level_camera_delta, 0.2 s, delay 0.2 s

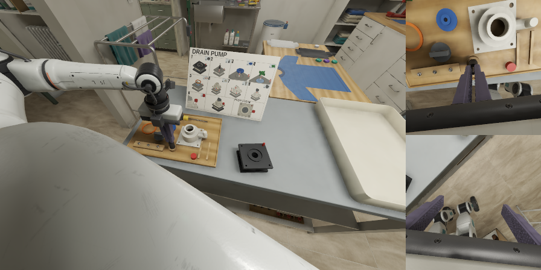R 405 261 -31, 0 100 0, 47 1 -88, 128. L -133 444 323, 0 100 0, 98 0 -18, 7. Base. Head 32 52. Camera 527, 0 79 61, 100 0 0

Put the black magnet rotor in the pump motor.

R500500500 L552438491500501500493
